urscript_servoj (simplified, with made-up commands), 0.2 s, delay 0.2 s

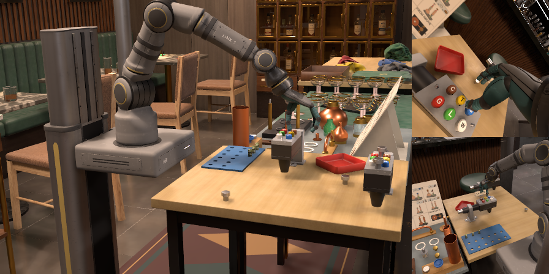R joints 23 23 33 103 -29 23 20, 562 59 140, -1 -1 -100, 99 12 -1, 52, tips 13 7 105, 20 71 105, 5 71 105. Torso joints 519. Base. Camera 857 -1341 488, -38 89 -25, 92 38 -3
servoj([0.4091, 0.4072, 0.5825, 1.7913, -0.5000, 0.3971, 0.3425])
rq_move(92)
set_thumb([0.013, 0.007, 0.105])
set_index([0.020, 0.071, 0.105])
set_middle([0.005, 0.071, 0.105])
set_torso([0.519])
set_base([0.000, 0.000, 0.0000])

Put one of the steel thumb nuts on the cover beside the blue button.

servoj([0.4630, 1.0102, 0.7804, 1.1387, -0.5132, 0.6111, -0.2646])
rq_move(147)
set_thumb([0.013, 0.016, 0.105])
set_index([0.020, 0.062, 0.105])
set_middle([0.005, 0.062, 0.105])
